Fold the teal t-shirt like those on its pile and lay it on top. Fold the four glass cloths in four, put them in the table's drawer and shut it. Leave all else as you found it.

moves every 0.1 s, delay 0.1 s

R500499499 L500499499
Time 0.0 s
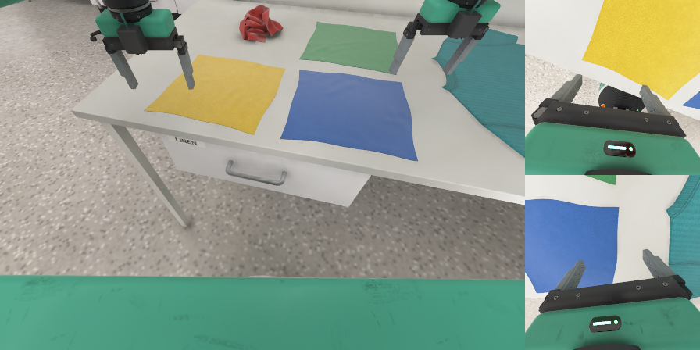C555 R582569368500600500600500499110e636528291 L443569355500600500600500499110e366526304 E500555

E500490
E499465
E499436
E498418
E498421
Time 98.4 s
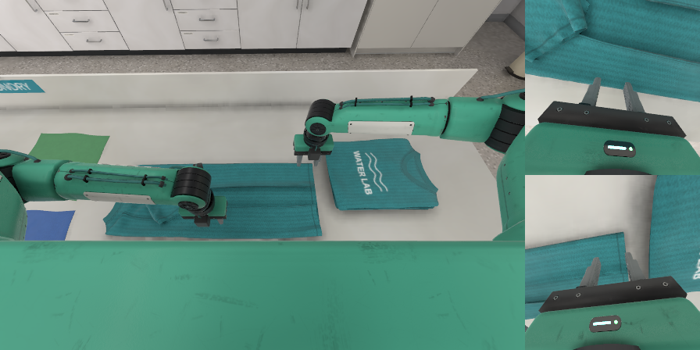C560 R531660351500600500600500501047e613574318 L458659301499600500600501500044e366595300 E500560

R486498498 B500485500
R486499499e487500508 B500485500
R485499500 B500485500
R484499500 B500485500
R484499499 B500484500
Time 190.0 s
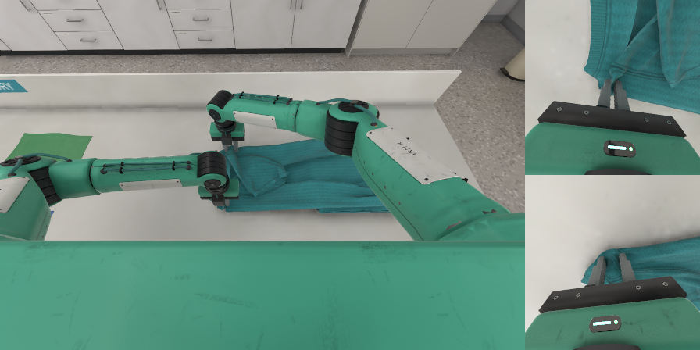C561 R465672374500600500600500500027e543590329 L465671320500600500600500500008e375603302 E500560

hold
hold
R501500499500500500508
hold
hold
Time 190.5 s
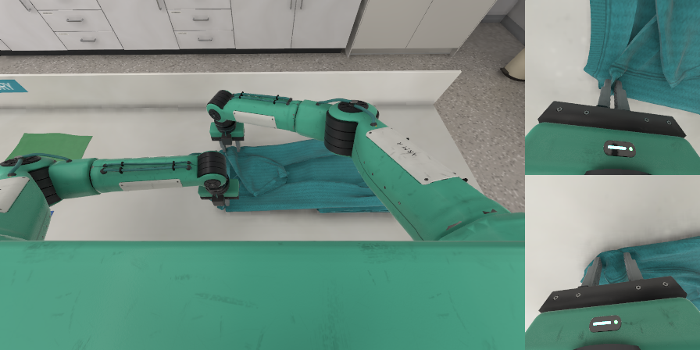C561 R465672374500600500600500500043e542590329 L465671320500600500600500500008e375603302 E500560

hold
R501499499501500500508
hold
R501500499
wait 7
R501500499
hold
hold
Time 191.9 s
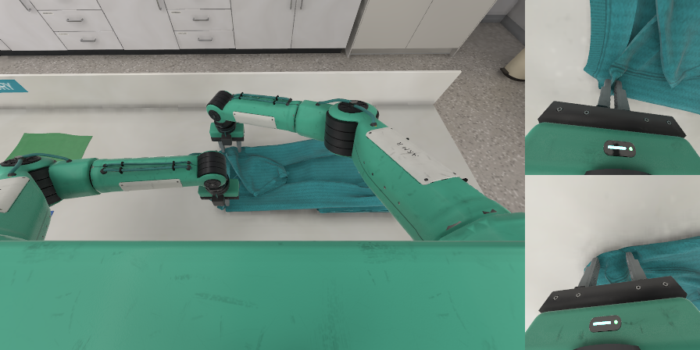C561 R464672374500600501600500500050e542590329 L465671320500600500600500500008e375603302 E500560

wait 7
R501499499
hold
hold
R501500499
hold
hold
hold
hold
hold
R501499499
hold
hold
R501500499
hold
hold
R501499499
hold
hold
R501500499
hold
hold
hold
R501499499
hold
R501500499
hold
hold
R501499499
hold
hold
hold
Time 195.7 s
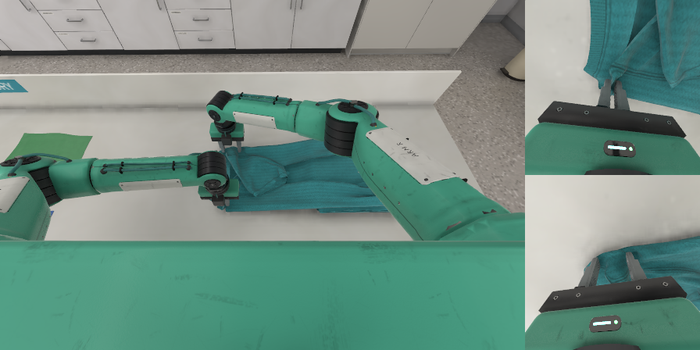C561 R464672374501600501600499500050e542590329 L465671320500600500600500500008e375603302 E500560

hold
hold
R501500499
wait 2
R501496499
R500492498
R500488498499500501500
R500485498
R500484498
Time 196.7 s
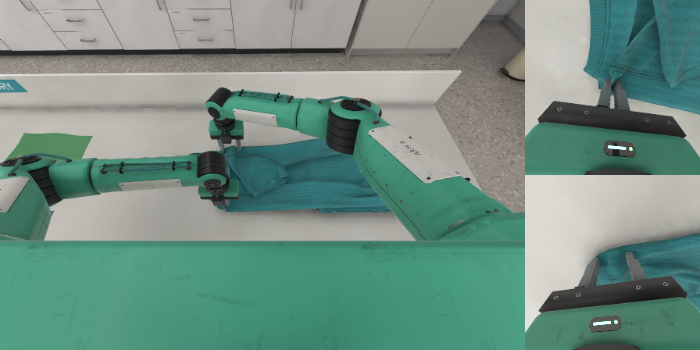C561 R464669374500600500600500500051e543589329 L465671320500600500600500500008e375603302 E500560

R499485497
R499488497
R500491498
R501495499
hold
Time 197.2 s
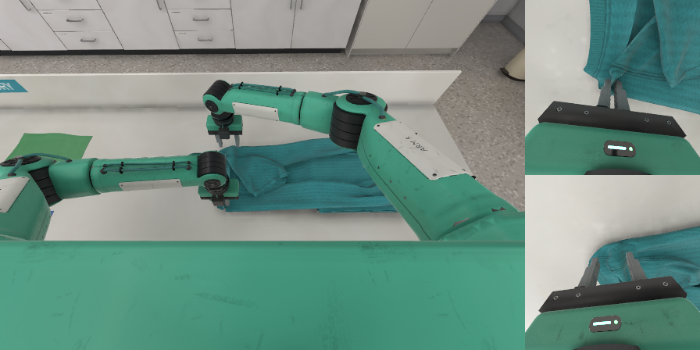C561 R464663373500600500600500500051e545586331 L465671320500600500600500500008e375603302 E500560

hold
hold
R498499496500499500500
R494501492500499499500
R492503490
R492505489501500498503
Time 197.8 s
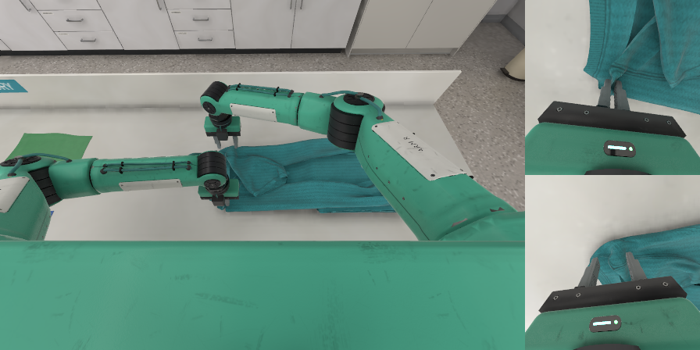C561 R462663371501600499600499501051e544587330 L465671320500600500600500500008e374603302 E500560

R495506491501500498500
R497508495
R499511497500500499500
R501512498
R501509499
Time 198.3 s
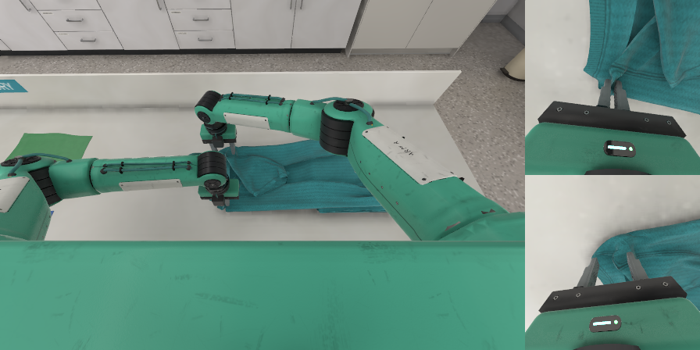C561 R459668368503600500600497501054e540589329 L465671320500600500600500500008e375603302 E500560

R501507499e497501498
hold
R501500500
hold
hold
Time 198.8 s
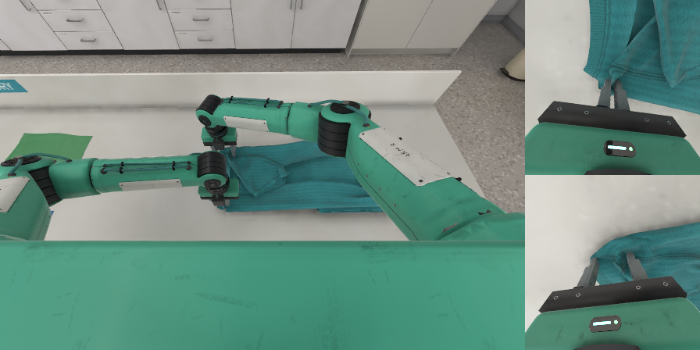C561 R459671369503600500600497501054e539590328 L465671320500600500600500500008e375603302 E500560

hold
R501500498
R501501499
R501502499
R501502499
R501502499
R501502499
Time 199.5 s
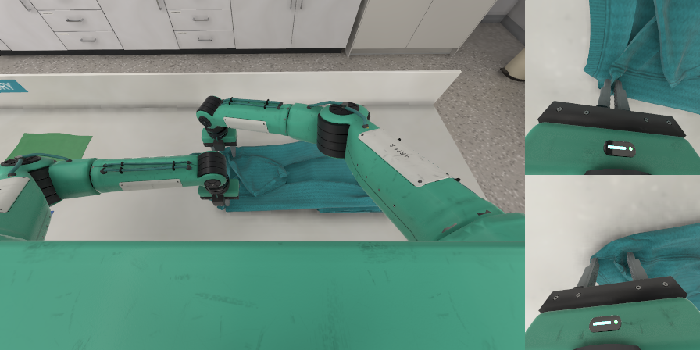C561 R459672369503600500600497501054e538591328 L465671320500600500600500500008e375603302 E500560

R501502499
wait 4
R502502499
hold
hold
R501502499500500500493
hold
